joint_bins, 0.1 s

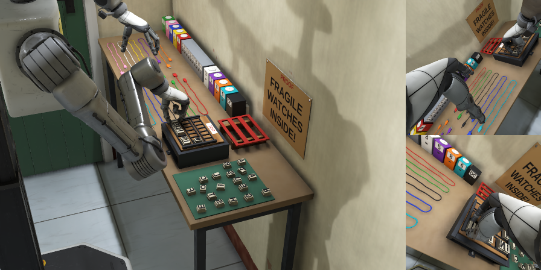R joints 32 6 -68 107 -1 -103 76, 474 92 81, -8 0 -100, 100 0 -8, 10, tips 15 32 134, 17 68 135, 7 48 68, -11 47 60. L joints 12 105 -32 127 -102 29 -161, 424 360 238, 0 0 -100, -91 42 0, 104, tips 9 10 133, 25 -112 135, 6 -113 135, -11 -113 131. Torso joints 819. Base. Camera 38 -1388 1048, 29 78 -56, 94 -34 0

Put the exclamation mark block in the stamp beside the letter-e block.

128 128 128 128 128 128 128 0 128 127 129 128 129 129 128 128 128 128 128 128 128 128 128 128 128 128 128 255 128 128 128 128 128 128 128 128 128 128 128 128 128 128 128 128
